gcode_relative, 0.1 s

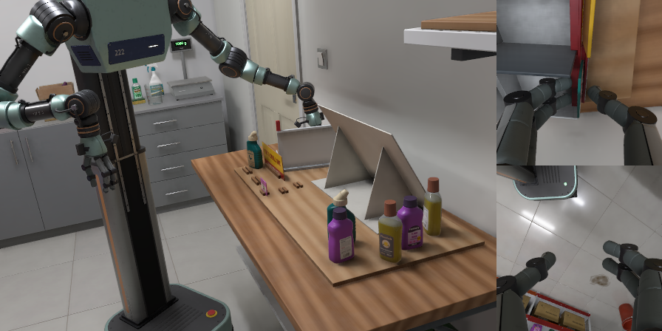R 233 -299 215, 0 0 -100, 100 0 0, 57, tips 0 -37 145, 12 36 146, -12 36 146. L 408 633 66, 19 9 -98, -65 76 -6, 19, tips 0 19 146, 12 -17 146, -12 -17 146. Base. Camera 1371 -968 667, -61 71 -34, 78 62 -10

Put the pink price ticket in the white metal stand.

T1 G91 G1 X0.0 Y0.0 Z0.0 A0.0 B0.0 C0.0 S57.1
T2 G91 G1 X0.0 Y0.0 Z0.0 A0.0 B0.0 C0.0 S23.8
